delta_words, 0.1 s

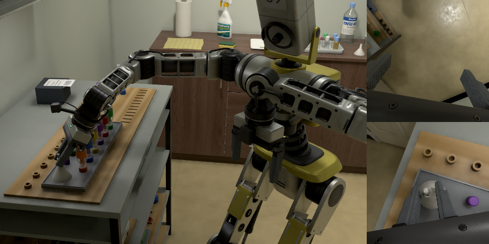R -346 651 1057, -54 82 -22, -39 -1 92, 24. L 174 547 868, 0 100 0, 63 0 -78, 110. Base. Camera 1607, 0 45 90, 100 -1 0

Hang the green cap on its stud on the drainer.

R right 9 up 17 away 4 B500500500
